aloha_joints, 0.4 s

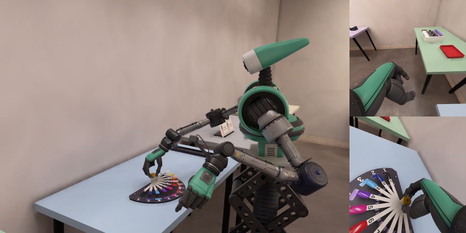R joints 63 19 -82 80 40 -51 38, 532 57 73, -1 1 -100, 84 54 0, 20, tips 14 30 124, 24 65 125, 6 66 125, -10 42 57, -22 41 51. L joints -39 22 58 135 24 -74 84, 261 583 220, 54 1 -84, 5 -100 2, 21, tips 15 -22 124, 15 -72 125, 7 -44 74, -9 -40 66, -21 -39 60. Torso joints 292. Base. Camera 65 1428 677, 25 -95 -20, -96 -27 4
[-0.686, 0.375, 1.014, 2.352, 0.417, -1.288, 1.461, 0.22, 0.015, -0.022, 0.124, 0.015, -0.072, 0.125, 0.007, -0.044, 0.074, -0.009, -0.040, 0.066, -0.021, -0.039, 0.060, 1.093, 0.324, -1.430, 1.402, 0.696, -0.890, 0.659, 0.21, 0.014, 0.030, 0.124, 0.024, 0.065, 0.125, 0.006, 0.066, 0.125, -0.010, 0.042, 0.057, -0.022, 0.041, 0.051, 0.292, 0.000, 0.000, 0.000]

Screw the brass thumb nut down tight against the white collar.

[-0.686, 0.375, 1.014, 2.353, 0.416, -1.288, 1.461, 0.23, 0.015, -0.021, 0.124, 0.015, -0.072, 0.125, 0.007, -0.044, 0.074, -0.010, -0.040, 0.066, -0.021, -0.039, 0.060, 1.001, 0.074, -1.339, 1.272, 0.265, -1.462, 1.512, 0.05, 0.016, 0.039, 0.122, 0.023, 0.061, 0.124, 0.006, 0.061, 0.124, -0.010, 0.043, 0.056, -0.021, 0.041, 0.052, 0.292, 0.000, 0.000, 0.000]
